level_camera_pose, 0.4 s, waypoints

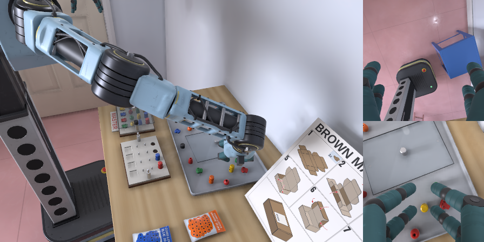R 166 587 535, 3 86 50, 100 1 -7, 19, tips 19 -17 131, 19 18 131, -19 18 131, -19 -18 131. L -464 413 1331, 0 100 0, 100 0 7, 112, tips 19 66 131, 19 -66 131, -19 -66 131, -19 66 131. Base. Camera 660, 1 65 76, 100 -1 0
R541647384503586550600501493019t500500500i500500500m500500500r500500500 L384603583500600500600500507112t500500500i500500500m500500500r500500500 B500500500

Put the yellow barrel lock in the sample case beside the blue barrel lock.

R542654384504586550600500492022t500498500i500501500m500501500r500499500
